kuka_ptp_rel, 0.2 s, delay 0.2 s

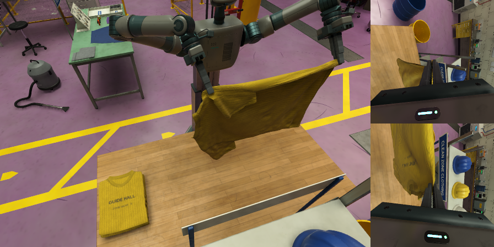R joints 147 53 -119 108 -78 62 -32, 644 -282 743, 64 20 -74, 76 -16 62, 5. L joints 148 54 -118 112 -90 71 147, 641 323 743, 71 1 -71, 71 1 71, 4. Torso joints 925. Base. Camera 1207 -523 1248, -64 15 -75, 28 96 -4

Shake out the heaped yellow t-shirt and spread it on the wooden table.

R: PTP_REL {A1 -1.87, A2 -1.42, A3 -0.47, A4 -2.81, A5 -0.49, A6 -2.13, A7 -1.08}
R: GRIP(6.6)
L: PTP_REL {A1 -2.02, A2 -1.61, A3 -0.35, A4 -3.33, A5 -0.39, A6 -1.81, A7 -1.33}
L: GRIP(0.0)
